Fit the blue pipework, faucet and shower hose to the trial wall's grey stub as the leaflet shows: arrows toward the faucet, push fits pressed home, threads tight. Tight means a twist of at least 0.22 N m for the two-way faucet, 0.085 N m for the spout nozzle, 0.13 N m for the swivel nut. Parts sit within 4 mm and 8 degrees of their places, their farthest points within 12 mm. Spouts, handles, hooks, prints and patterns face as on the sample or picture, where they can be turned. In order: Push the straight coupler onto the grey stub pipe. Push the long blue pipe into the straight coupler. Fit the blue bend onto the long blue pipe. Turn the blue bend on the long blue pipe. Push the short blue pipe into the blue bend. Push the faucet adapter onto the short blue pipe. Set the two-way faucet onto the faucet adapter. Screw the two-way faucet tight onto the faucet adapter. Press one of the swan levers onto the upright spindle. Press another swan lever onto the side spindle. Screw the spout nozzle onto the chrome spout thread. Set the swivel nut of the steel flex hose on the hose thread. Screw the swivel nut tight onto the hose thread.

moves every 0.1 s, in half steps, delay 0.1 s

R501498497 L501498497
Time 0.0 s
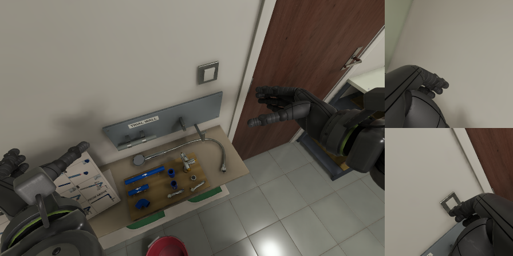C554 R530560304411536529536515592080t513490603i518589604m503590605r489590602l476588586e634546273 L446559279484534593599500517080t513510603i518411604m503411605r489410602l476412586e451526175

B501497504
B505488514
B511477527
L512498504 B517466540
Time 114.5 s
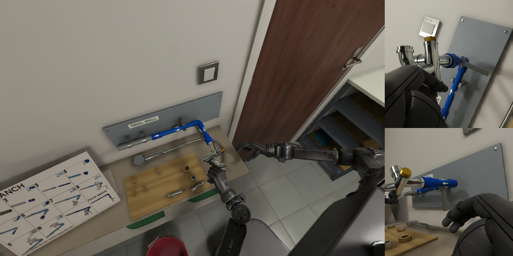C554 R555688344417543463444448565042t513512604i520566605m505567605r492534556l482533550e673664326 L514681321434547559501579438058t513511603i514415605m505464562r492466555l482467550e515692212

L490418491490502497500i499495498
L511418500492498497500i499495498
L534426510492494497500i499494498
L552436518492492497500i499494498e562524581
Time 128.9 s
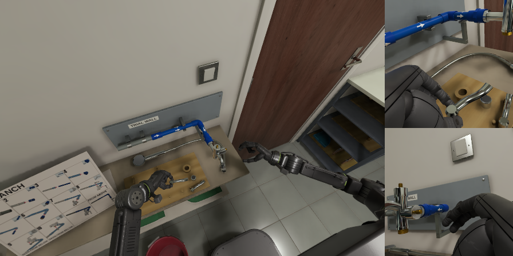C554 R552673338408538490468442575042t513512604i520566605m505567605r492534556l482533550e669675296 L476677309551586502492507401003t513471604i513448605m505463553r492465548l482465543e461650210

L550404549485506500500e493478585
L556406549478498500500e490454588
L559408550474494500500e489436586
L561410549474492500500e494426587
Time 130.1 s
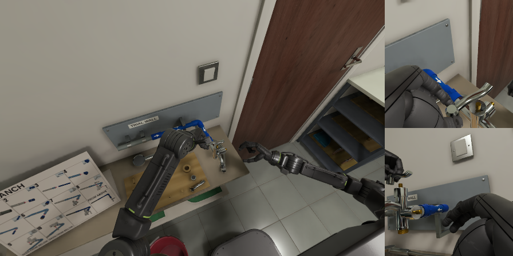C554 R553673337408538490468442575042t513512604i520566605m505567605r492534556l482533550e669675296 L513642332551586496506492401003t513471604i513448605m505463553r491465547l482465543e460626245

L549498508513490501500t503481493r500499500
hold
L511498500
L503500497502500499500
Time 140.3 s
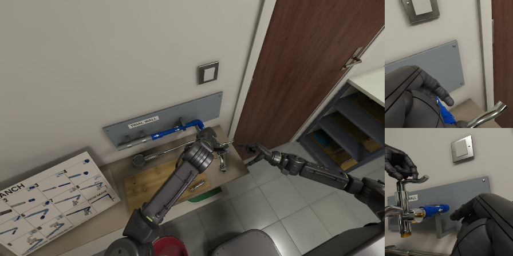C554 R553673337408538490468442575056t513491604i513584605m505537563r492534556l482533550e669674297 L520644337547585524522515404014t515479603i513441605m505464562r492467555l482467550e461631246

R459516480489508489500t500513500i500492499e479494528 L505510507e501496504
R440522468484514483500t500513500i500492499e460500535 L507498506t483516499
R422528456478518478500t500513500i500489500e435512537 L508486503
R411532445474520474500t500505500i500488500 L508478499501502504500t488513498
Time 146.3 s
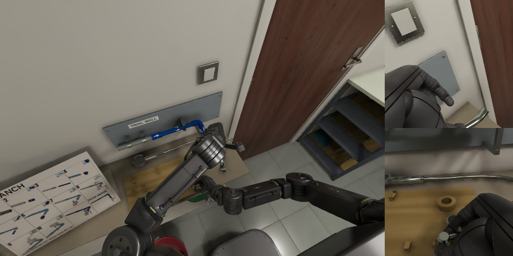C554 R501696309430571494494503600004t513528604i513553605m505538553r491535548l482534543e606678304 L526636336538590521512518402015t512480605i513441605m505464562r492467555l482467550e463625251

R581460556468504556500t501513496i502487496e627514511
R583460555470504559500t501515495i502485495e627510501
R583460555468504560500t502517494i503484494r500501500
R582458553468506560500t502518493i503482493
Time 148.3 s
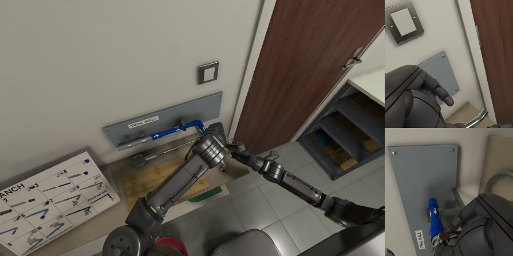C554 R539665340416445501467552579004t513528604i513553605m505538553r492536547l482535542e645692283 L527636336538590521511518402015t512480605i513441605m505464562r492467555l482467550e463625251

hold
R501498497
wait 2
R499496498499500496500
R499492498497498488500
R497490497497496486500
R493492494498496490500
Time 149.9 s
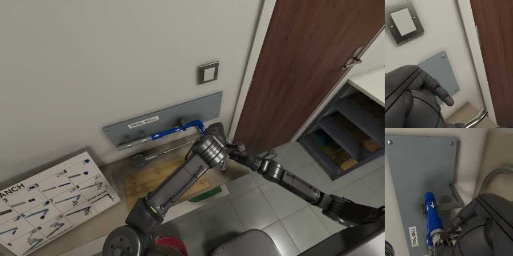C554 R535664339413451500469556577004t512528604i513553605m505538553r492536547l482535542e643692285 L527636336538590521512518402015t512480605i513441605m505464562r492467555l482467550e463625251

Rt502512496i502487496
Rt502514495i503485495
Rt501507498i501493498
R502500499t500499500i499500500
Ri499501500
Rt500498500i500502500
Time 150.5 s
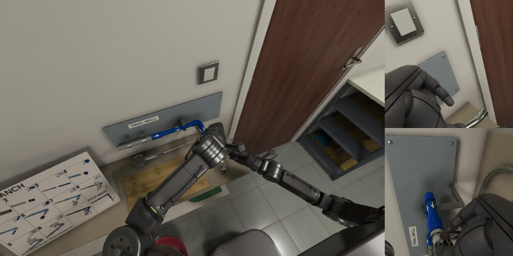C554 R535664339413451500469556577005t512528604i513554605m505538553r492536547l482535542e643692285 L527636336538590521512518402015t512480605i513441605m505464562r492467555l482467550e463625251

Rt500498500i500502500
Rt500497500i500503500
Rt500496500m500500501r500500501l500500501
Rt500495500m500499504r500498503l500499503
R504500499m500500505r500499503l501497503
R507502497m500500505r500499505l500499503
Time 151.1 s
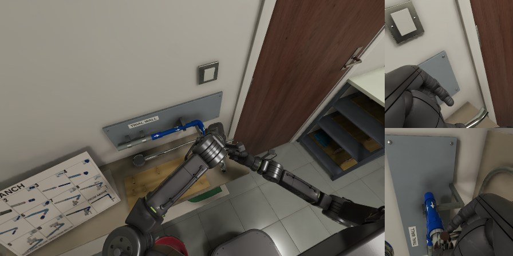C554 R535664339413451500469556577012t512523604i513558605m505537554r492536548l481535544e643692285 L527636336538590521512518402015t512480605i513441605m505464562r492467555l482467550e463625251

R514504498i500501500l500500502
R522508500501498497500r500500503l500500502
R525510503508496493500m500500502
R523508508516492487500r500500502l500500501
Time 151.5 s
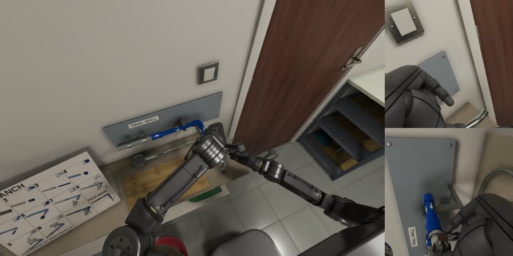C554 R537665339412452500469556577014t512521604i513559605m505537559r492535553l482533547e645691285 L526636336538590521512518402015t512480605i513441605m505464562r492467555l482467550e463625251

R516502513527486481500m500500502l500500501
R507494519535480473500l501500501
R501490523540478467500m500500502r500499501l501500501
R498488527545476462500l500500501
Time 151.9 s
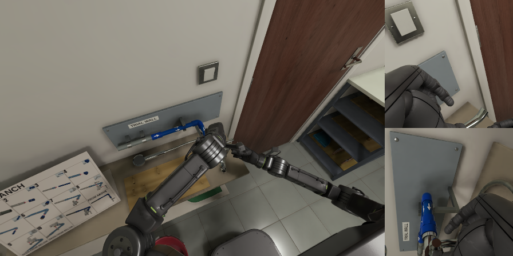C554 R539666340408462487469548582015t512521604i513559605m505537561r492535555l482533548e654683296 L527636336538590521512518402015t512480605i513441605m505464562r492467555l482467550e463625251

R500488526545476462500l500500501
R500486522540478467500l500500501
R500490517532482472500
R498492512524488480500
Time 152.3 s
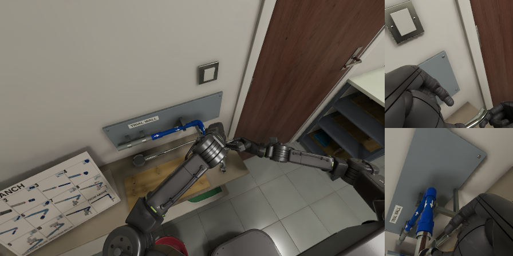C554 R539665344406489467466532588014t512521604i513559605m505537562r492534556l482533549e659663315 L527637336538590521512518402015t512480605i513441605m505464562r492467555l482467550e463625251

R500494506514492488500
R501496502
hold
hold
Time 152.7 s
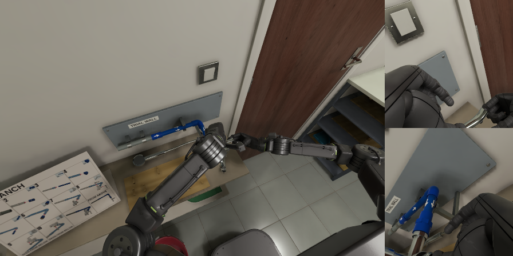C554 R539665346408501461463526589014t512521604i513559605m505537562r492534556l482533550e659653321 L527636336538590521511518402015t512480605i513441605m505464562r492467555l482467550e463625251

hold
R496498495
R491500493
R487500490
R485500489
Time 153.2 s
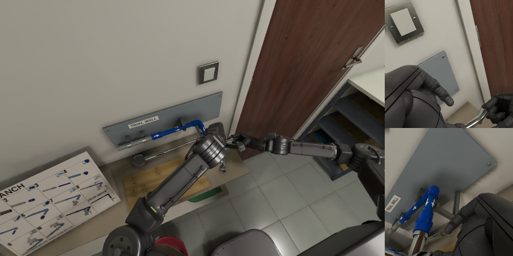C554 R538665346408501461463526589014t512521604i513559605m505537562r492534556l482533550e659653322 L527636336538590521512518402015t512480605i513441605m505464562r492467555l482467550e463625251

R484500487
R481500486
R479500485
R474500484
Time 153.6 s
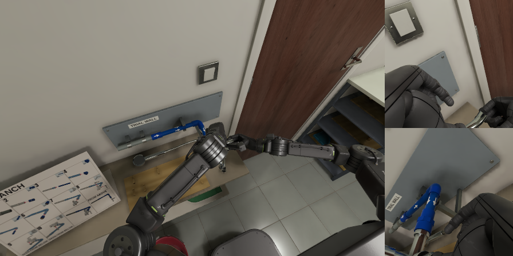C554 R536665344408501461463526589016t512519604i513559605m505537562r492534556l482533550e657655321 L527636336537590521511518402015t512480605i513441605m505464562r492467555l482467550e463625251

R472502483t501502500
R469502482
R469500482t501505500 L494500496
R467500483t501507500
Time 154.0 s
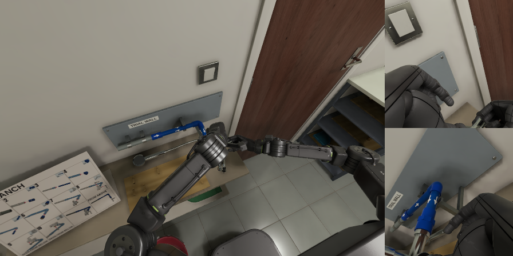C554 R535665343408501461462526589020t512515604i513559605m505537562r492534556l482533550e655656321 L528636336537590521511518402015t512480605i513441605m505464562r492467555l482467550e463625251

R470500484t501509500
Rt502510500
Rt502512500
Rt502513500
Rt502514499
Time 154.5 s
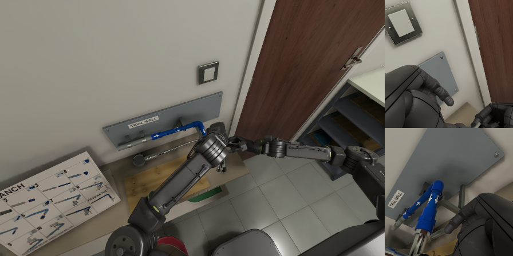C554 R534665342409500460461526588021t512514605i513559605m505537562r492534556l482533550e654657322 L528636336537590521511518402015t512480605i513441605m505464562r492467555l482467550e463625251

Rt502515499 L491500495500502500500t500502500i499497500
R477498490t502516498 L486502491499504503500t500505500i499495500
R482498492t502517498 L475508486500508506500i500495500
R491498499t502518497 L459516478503518512500
R503498507t503518497 L444528468504526520500
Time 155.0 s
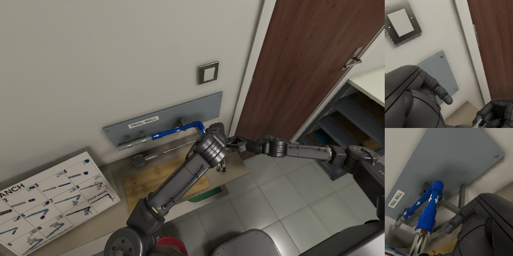C554 R534665343409500459461526588019t512516606i513559605m505537562r492534556l482533550e655656322 L526637335536591520509518402021t512484605i512437606m505463562r492467555l482467550e462625249

R513498512503504497500t502517496 L433542462503532525500
R520498513505504496500 L430556459502534527500
R526502507512502497500 L436572463502532525500
R532508494523500499500 L449584469503528523500
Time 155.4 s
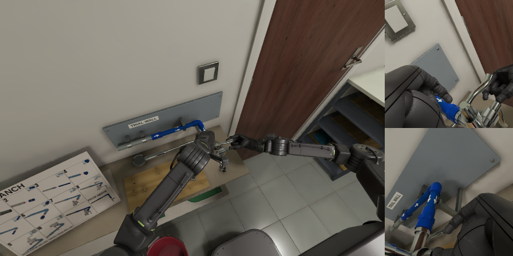C554 R537665344408502460461525589007t514528603i513559605m505537562r492534556l482533550e658653322 L515644329527595517489520403023t512485605i513436605m505463562r492467555l482467550e459626240

R536514477539498500500t499492502 L462596474503522518500
R534518461549496500500t498488502 L470602478502518514500
R529520454553494498500t499488502 L473606481501516513500
R524522454553494498500t499493501 L471608481501516513500e499520477
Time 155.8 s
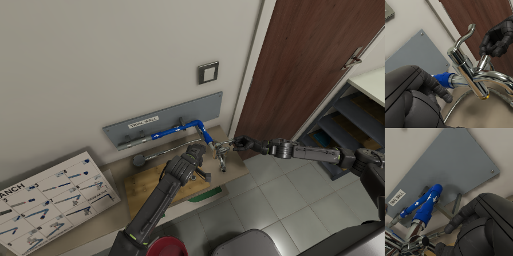C554 R543668342409511460461507592008t513527603i513559605m505537562r492534556l482533550e663657317 L507660325518597515472519406023t512485605i513436605m505463562r492467555l482467550e457631231

R519518462542496498500 L473608481501516513500e501522480
R515512473530498499500 L473606481501514513500e502524484
R509506484515498500500 L475598482501512513500e504526488
L479586485502510510500
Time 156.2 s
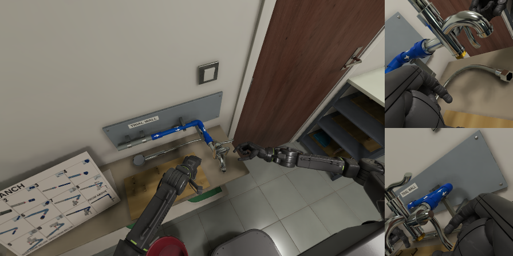C554 R546671335410523463459483589015t512520604i513559605m505537562r492534556l482533550e667663311 L501680322512598514462517409023t512485605i513436605m505463562r492467555l482467550e457635227

R501500497 L485564489501508508500
L491542493500506506500
L496520495
hold
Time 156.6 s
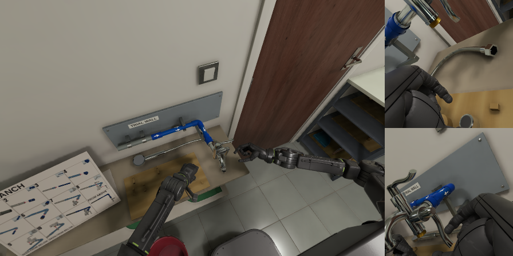C554 R547672334410523463458481589015t512520604i513559605m505537562r492534556l482533550e667663310 L498693320507599514456516412023t512485605i513436605m505463562r492467555l482467550e458639226

hold
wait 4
L500498500
hold
hold
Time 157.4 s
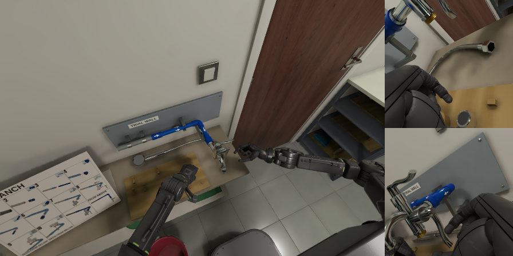C554 R547672335410523463458481589015t512520604i513559605m505537562r492534556l482533550e667663310 L498694320507599514455515412023t512485605i513436605m505463562r492467555l482467550e458639226

hold
L502502499
L502508499
L503520501501500497500
L503526503
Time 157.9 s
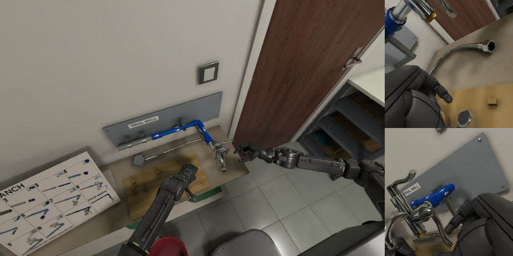C554 R547672334410523463458481589015t512520604i513559605m505537562r492534556l482533550e667663310 L498694320507599514455515412023t512485605i513436605m505463562r492467555l482467550e458639226

L501530504
L501528502t501495500i500503500
L503522501t501493500i500505500
L503516501t500493500i500505500
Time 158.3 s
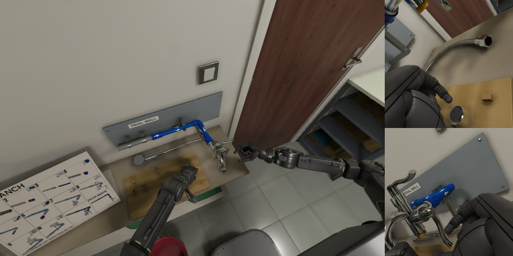C554 R547672335410523463458481589015t512520604i513559605m505537562r492534556l482533550e667663310 L498699321508599514455516412022t512484605i513436605m505463562r492467555l482467550e459642227

Lt500495500i500506500
Lt500495500i500506500
Lt500495500i500506500
Lt500497499i500503499
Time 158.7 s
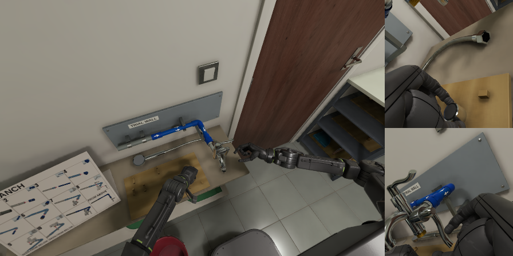C554 R547672335410523463458481589015t512520604i513559605m505537562r492534556l482533550e667663310 L498701321508599514455516412012t513478605i513443606m505463562r492467555l482467550e459643228

Lt501492497i501508497m500500498r500499499l500500499
Lt501487496i502513496m500500497r500500497l501500498
Lt501486496i502513496
L501498497m500500497l501499498
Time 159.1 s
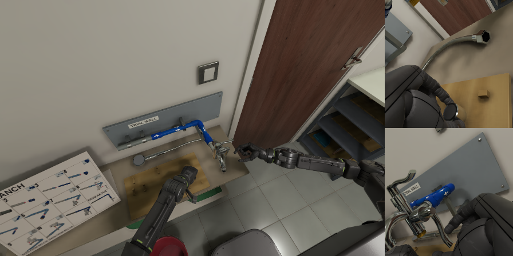C554 R547672335410523463458481589015t512520604i513559605m505537562r492534556l482533550e667663310 L498702321508599514455516412010t513477604i513444605m505463561r492466554l482467549e459643228

Lm500500497r500500498l501500498
Lr500500498
Lm500500497r500500498l500500498
L502496499t500493498i500506498r500500498l500500498
L502494499t500494499i500505499m500500498r500499498
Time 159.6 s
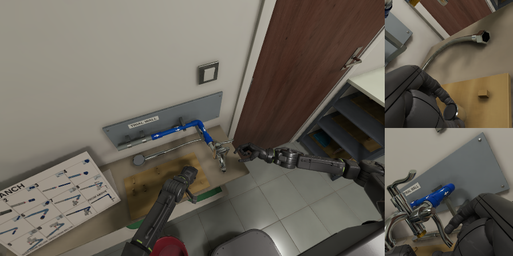C554 R547672334410523463458481589015t512520604i513559605m505537562r492534556l482533550e667663310 L498701321508599514455516412010t513476604i513444605m505463557r492467551l483467546e459643227

L501488497501502502500m500499499l500499499
L502482495504502505500
L503476492509502512500r500499499
L505476485515504522500
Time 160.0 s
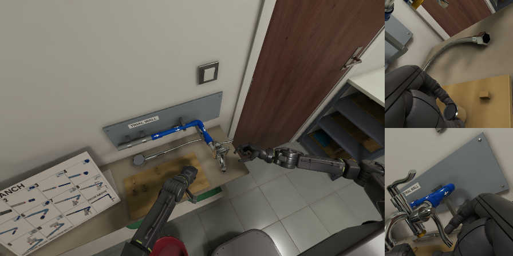C554 R547672335410523463458481589015t512520604i513559605m505537562r492534556l482533550e667663310 L498700321507599515455516412011t513477605i512443605m506463554r492466549l482466544e459642227

L508476477522506534500
L510480472529510545500
L511482470533510549500
L511484468536512552500
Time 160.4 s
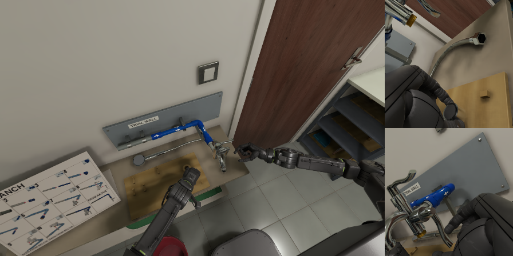C554 R547672334410523463458481589015t512520604i513559605m505537562r492534556l482533550e667663310 L498696318490596527449518416011t513476605i512443605m506462554r492465549l482466544e458641222

L510486466537512554500
L511486468538512556500i501507498m500500501
L510486470538510556500t500493498i501508498
L510486472536508557500
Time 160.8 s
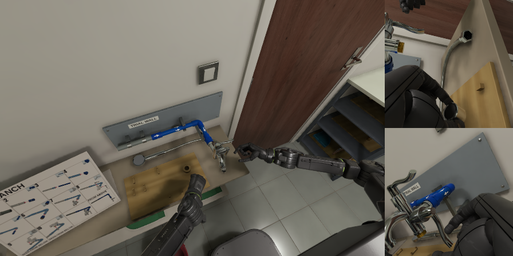C554 R547672334410523463458481589015t512520604i513559605m505537562r492534556l482533550e667663310 L499693313464580548437517424011t512477605i512444605m506462555r492465549l482466544e459644215

L512488476533504556500t500492498m500500499
L517488483529500557500t501491497i502509498r500499499l500499499e516538502
L520488490526494561500t501490497i502510498m500500498e520548518
L522488496525488561500t501489497
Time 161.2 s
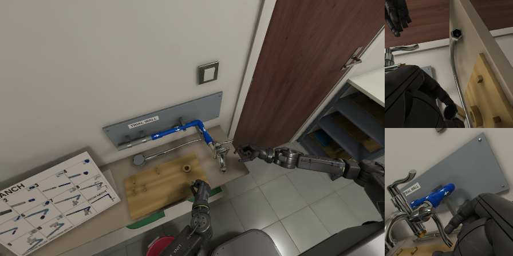C554 R547672334410523463458481589015t512520604i513559605m505537562r492534556l482533550e667663310 L500690309443552563430509429011t512476604i513444605m506462554r492465549l482466544e461650211

L523488499523484562500i501511497r499499499
L524490501520482561500t501488497i501513497
L524490501520482561500t501487496i501513496l500500499
L522490502520484561500i502513496e551572519
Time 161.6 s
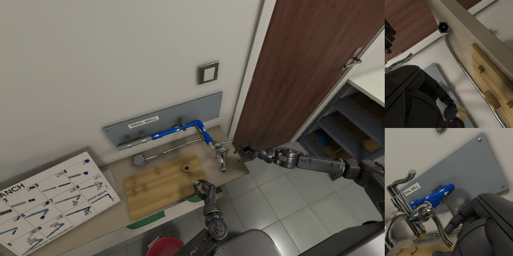C554 R547672335410523463458481589015t512520604i513559605m505537562r492534556l482533550e667663310 L503687309424518562436494424010t512476604i513444605m506462553r491464547l482465543e467661217

L522490500520484561500e558574505
L520490501520482561500e562572494
L520492501523482562500t501489497i501510497e563566492
L518492501523482562500t502487497i502511497e563558490
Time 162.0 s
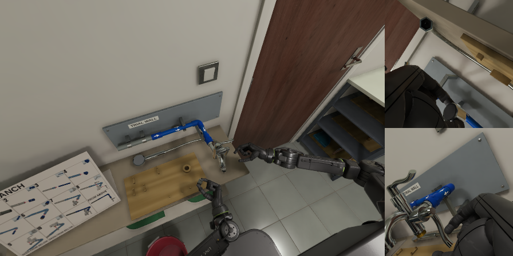C554 R547672335410523463458481589015t512520604i513559605m505537562r492534556l482533550e667663310 L507684310418481554449482416010t512476604i513445605m506463553r491464547l482465543e476673219

L518492501521484563500t501487496i502512496e560550489
L516490502520484561500e556544490
L519488503520484561500t501489497i501511497e553538494
L520488507520484561500t501493499i501506499e552534501
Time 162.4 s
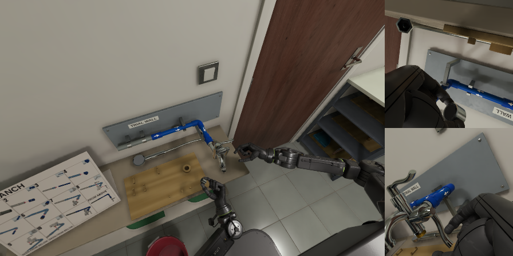C554 R547672335410523463458481589015t512520604i513559605m505537562r492534556l482533550e667663310 L510682310428445541466477409010t513476604i513445605m506463553r491464547l482465542e487683217

L526486516518484562500t501494499i501505499m500500501r500501500l500500501e551530508
L533486523515486563500r500501501e540522525
L540484529513486564500m500500502l501500502
L544480534513486564500i501507498r500500501
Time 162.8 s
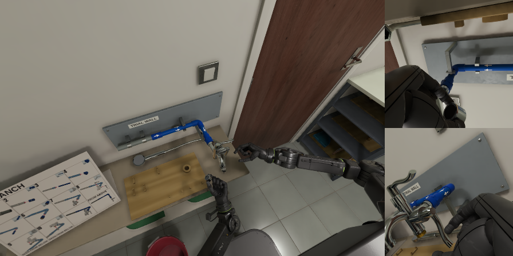C554 R547672335410523463458481589015t512520604i513559605m505537562r492534556l482533550e667663310 L515679312451417527484478404011t513477605i513444605m506463554r491464548l481465543e496689218

L542480535511488560500t500492498i501508498
L539480534510490556500t500491498i501509498m500500499r500500499l500500499
L532484526507492545500t500489497i501510498
L523488519506494532500t501488497i501512497m500500498
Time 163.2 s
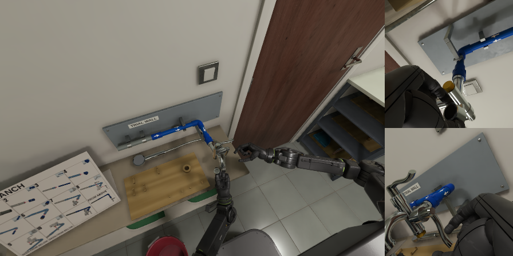C554 R547672335410523463458481589015t512520604i513559605m505537562r492534556l482533550e667663310 L524675318483403518499482402011t513477604i513444605m506463555r491464549l482465544e498689227

L513492510504496520500t501492498i501508498r500499499
Lt501494499i501505499m499500500
Lm500500501r500500501l501500501
Lm500500502
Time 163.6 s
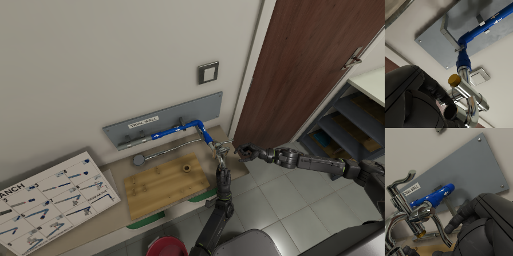C554 R547672335410523463458481589015t512520604i513559605m505537562r492534556l482533550e667663310 L527674321498401515505485401011t512477605i513444605m505463553r491464547l482465543e498688231

hold
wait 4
L499500496
hold
hold
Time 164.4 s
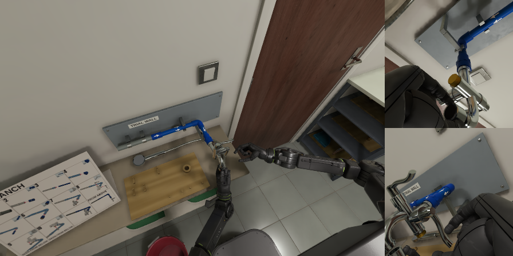C554 R547672335410523463458481589015t512520604i513559605m505537562r492534556l482533550e667663310 L527674321498401515505485401011t513477605i513444605m505463555r491464549l482465544e498688230

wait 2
L500496500504500499500
L500494500507500497500
L500492500507500497500
L501492497
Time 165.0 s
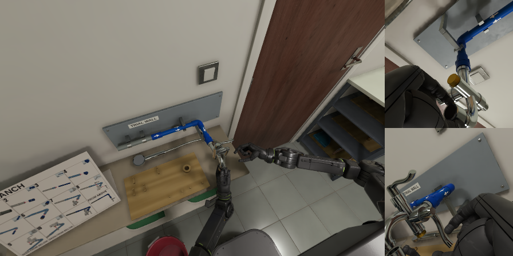C554 R547672335410523463458481589015t512520604i513559605m505537562r492534556l482533550e667663310 L527673321497401513504487401011t513477605i513444605m505463555r491464549l482465544e498688231

L501490497
L499488498
L499488498
L499490498
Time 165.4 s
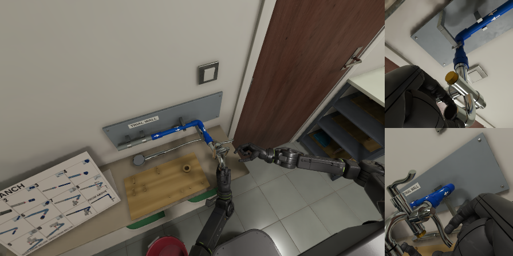C554 R547672335410523463458481589015t512520604i513559605m505537562r492534556l482533550e667663310 L527672321497401511504489401011t513477605i513444605m505463555r491464549l482465544e498688232

hold
hold
Lt501493498i500506498r500501501
Lt501492498i500508498r500501500
Lt502491497i501509497m500500499r500500499
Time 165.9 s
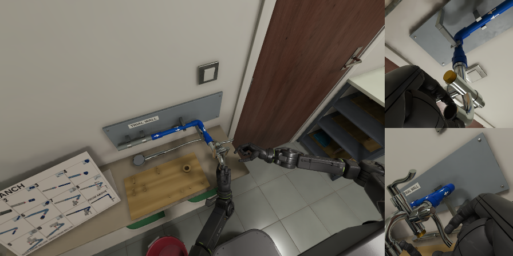C554 R547672335410523463458481589015t512520604i513559605m505537562r492534556l482533550e667663310 L527671321497401511504489401011t513477605i513444605m505463555r491464549l482465544e498688231

L499496498500498500500t502487496i502513496
L501496497500490500500t503477491i504523491
L501498497500478500500t502479493i503520493
L501498497500458500500t500493498i501507498e557526497
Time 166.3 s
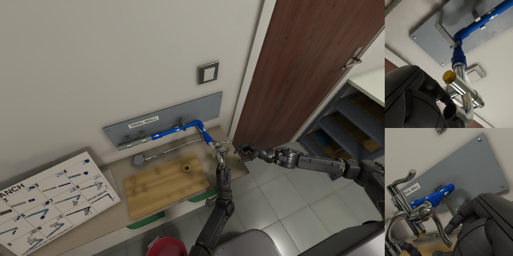C554 R547672335410523463458481589015t512520604i513559605m505537562r492534556l482533550e667663310 L527671321497401511506489401009t513476604i512445605m505463554r492465548l482465544e499688231

L502498499500446500500t500501500i500499500e578532497
L501498497500456500500t500502500i500498500
Lt500502500i500498500
Lt499503500i500498500
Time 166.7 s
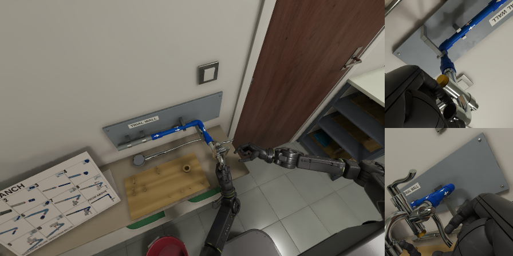C554 R547672335410523463458481589015t512520604i513559605m505537562r492534556l482533550e667663310 L527671321494401510532489406012t514477604i512443605m505463554r492465548l482465544e509693231

Li500498500
Lt499503500m500500501r500500501l500500501
L503500497t500502500m500501504r500500503l500502502
L520500492m500500505l500502503
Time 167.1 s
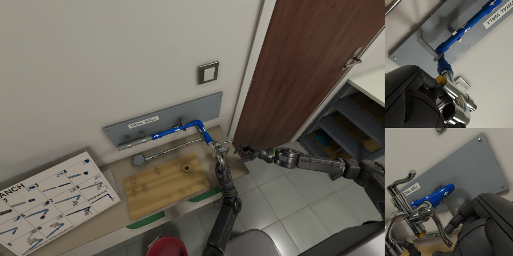C554 R547672335410523463458481589015t512520604i513559605m505537562r492534556l482533550e667663310 L527671320494401510535489407016t513480604i512440605m505463555r492465549l482465545e510693231

L535500484m500500505r500500503l500500502e530510488
L520500481t500501500m500500504l500500501e528510478
L491498482m500500502r500500502l501501502e507506475
L467498481m500500502l501501502
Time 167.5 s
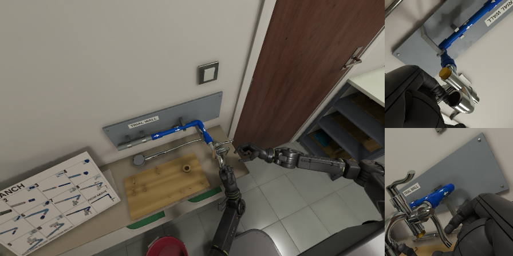C554 R547672335410523463458481589015t512520604i513559605m505537562r492534556l482533550e667663310 L531671318493401510535489407018t513481604i512438605m505463560r492465552l482467547e514695229

L459500484i501503500
L461500509r500501501
L470498538i502508500
L494498543i501504500l500500501
